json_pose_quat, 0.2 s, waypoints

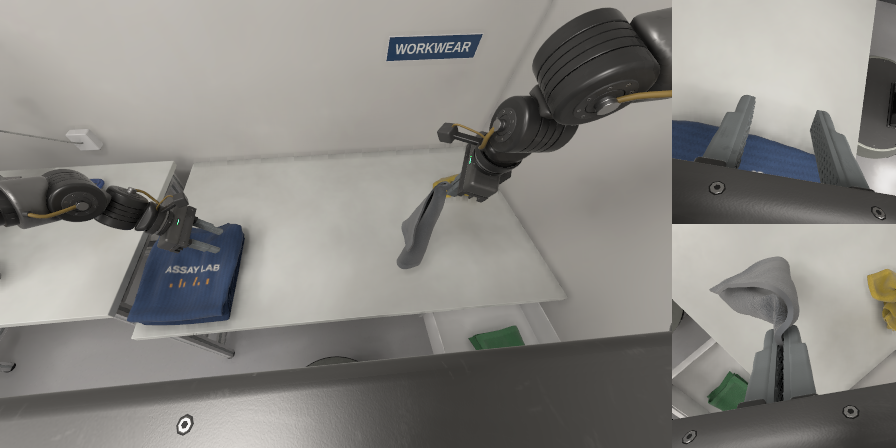R 464 -292 1183, 33 0 -95, 87 -39 30, 3. L 493 288 1006, 5 -61 -79, -100 -2 -5, 46. Base. Head -5 55. Camera 122 -6 1574, 57 -5 -82, -9 -100 0
{"right": {"position": [0.464, -0.292, 1.183], "rotation": [0.092, 0.821, 0.547, 0.137], "gripper": 0.003}, "left": {"position": [0.493, 0.288, 1.006], "rotation": [0.210, 0.670, -0.668, 0.247], "gripper": 0.046}, "base": [0.000, 0.000, 0.000], "head": [-0.086, 0.961]}

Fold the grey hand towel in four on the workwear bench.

{"right": {"position": [0.469, -0.232, 1.213], "rotation": [0.106, 0.793, 0.583, 0.145], "gripper": 0.001}, "left": {"position": [0.488, 0.238, 0.986], "rotation": [0.263, 0.652, -0.650, 0.288]}, "head": [-0.084, 0.960]}
